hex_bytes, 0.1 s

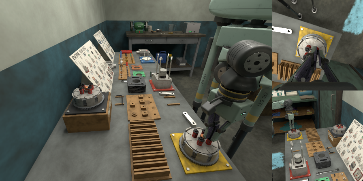R 246 327 283, -1 100 0, 37 0 -93, 5. Base. Camera 431, 0 51 86, 100 -1 0

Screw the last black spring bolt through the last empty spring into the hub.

800800800800800800E0E800800800
